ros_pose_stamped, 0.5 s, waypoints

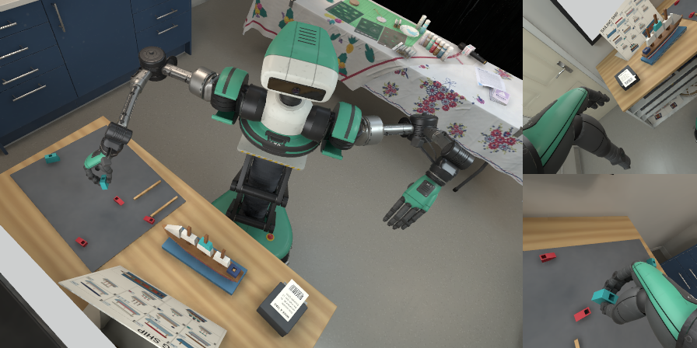R 390 -531 128, 13 19 -97, 29 -94 -15, 12, tips 14 33 124, 24 59 126, 7 61 125, -10 42 56, -22 41 51. L 297 411 364, 0 0 -100, -87 49 1, 96, tips 15 12 123, 21 -106 124, 4 -106 125, -13 -107 122, -28 -104 102. Base. Camera 894 -8 1146, -59 -1 -81, -25 95 17
right_pose: {position: {x: 0.3898, y: -0.5311, z: 0.1276}, orientation: {x: -0.983, y: -0.143, z: -0.076, w: 0.085}}
right_gripper: {position: 0.0122}
right_thumb: {thumb_x: 0.0144, thumb_y: 0.0326, thumb_z: 0.1242}
right_index: {index_x: 0.0236, index_y: 0.0590, index_z: 0.1257}
right_middle: {middle_x: 0.0065, middle_y: 0.0606, middle_z: 0.1250}
right_ring: {ring_x: -0.0103, ring_y: 0.0418, ring_z: 0.0559}
right_little: {little_x: -0.0218, little_y: 0.0411, little_z: 0.0511}
left_pose: {position: {x: 0.2969, y: 0.4115, z: 0.3641}, orientation: {x: 0.504, y: -0.864, z: -0.003, w: 0.001}}
left_gripper: {position: 0.0960}
left_thumb: {thumb_x: 0.0150, thumb_y: 0.0120, thumb_z: 0.1231}
left_index: {index_x: 0.0211, index_y: -0.1057, index_z: 0.1242}
left_middle: {middle_x: 0.0040, middle_y: -0.1062, middle_z: 0.1253}
left_ring: {ring_x: -0.0125, ring_y: -0.1069, ring_z: 0.1215}
left_little: {little_x: -0.0281, little_y: -0.1044, little_z: 0.1022}
base: {forward: 0.0000, left: 0.0000, turn_left: 0.000}

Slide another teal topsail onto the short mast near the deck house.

right_pose: {position: {x: 0.4412, y: -0.3461, z: 0.1866}, orientation: {x: -0.928, y: -0.343, z: -0.099, w: 0.111}}
right_gripper: {position: 0.0000}
right_thumb: {thumb_x: 0.0159, thumb_y: 0.0470, thumb_z: 0.1199}
right_index: {index_x: 0.0221, index_y: 0.0501, index_z: 0.1228}
right_middle: {middle_x: 0.0060, middle_y: 0.0541, middle_z: 0.1223}
right_ring: {ring_x: -0.0105, ring_y: 0.0420, ring_z: 0.0558}
right_little: {little_x: -0.0213, little_y: 0.0411, little_z: 0.0510}
left_pose: {position: {x: 0.2970, y: 0.4117, z: 0.3638}, orientation: {x: 0.504, y: -0.864, z: -0.003, w: 0.001}}
base: {forward: 0.0001, left: 0.0000, turn_left: 0.000}
